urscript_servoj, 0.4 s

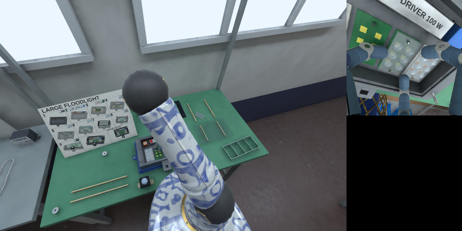R joints -34 37 -25 131 30 18 75, 397 44 850, 2 -10 -99, 0 -99 10, 55, tips 0 -35 137, 31 18 137, -31 18 137. Torso joints 585. Base. Camera 14 129 1605, 61 -19 -77, -29 -96 0
servoj([-0.5900, 0.6471, -0.4293, 2.2787, 0.5181, 0.3081, 1.3118])
rq_move(156)
set_thumb([0.000, -0.035, 0.137])
set_index([0.031, 0.018, 0.137])
set_middle([-0.031, 0.018, 0.137])
set_torso([0.585])
set_base([0.000, 0.000, 0.0000])

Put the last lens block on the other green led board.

servoj([-0.6420, 0.5989, -0.4894, 2.2854, 0.4835, 0.3616, 1.3397])
rq_move(155)
set_thumb([0.000, -0.036, 0.137])
set_index([0.032, 0.018, 0.137])
set_middle([-0.030, 0.018, 0.137])
set_base([0.000, 0.000, 0.0001])
